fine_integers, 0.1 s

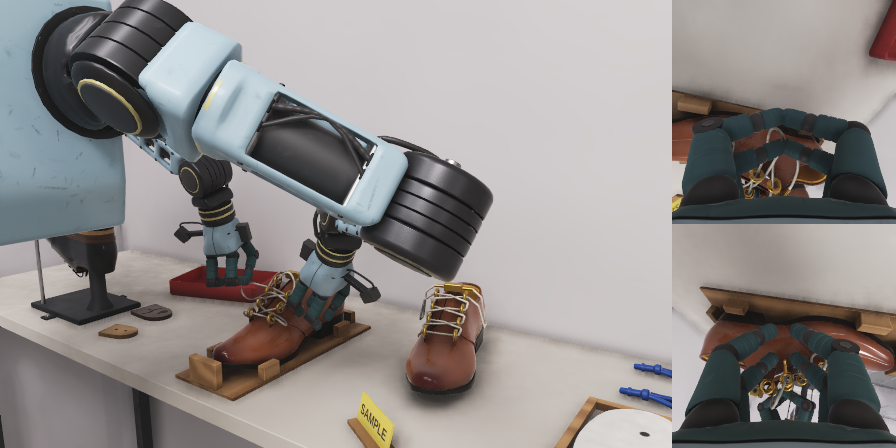R 453 -97 82, 23 50 -84, -97 2 -25, 12, tips 19 -14 131, 19 14 131, -19 14 131, -19 -14 131. L 450 79 95, 28 0 -96, 88 39 25, 0, tips 19 4 110, 19 -6 111, -19 -6 111, -19 5 111. Base. Camera -231 -683 396, 77 61 -18, 62 -79 -2
45310,-9691,8221,-18686,17802,2499,1166,1856,-1416,13097,1857,1370,13058,-1857,1412,13111,-1857,-1438,13100,45000,7898,9546,15989,24201,2268,0,1857,379,10951,1857,-600,11067,-1857,-570,11052,-1857,522,11086,0,0,0

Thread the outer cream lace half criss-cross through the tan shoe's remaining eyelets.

45220,-9043,8367,-18513,17741,2511,1173,1856,-1410,13100,1857,1361,13062,-1857,1510,13110,-1857,-1485,13104,45014,7928,9531,15986,24202,2261,0,1857,-543,10192,1857,814,9843,-1857,842,9838,-1857,-895,9860,1,2,-4
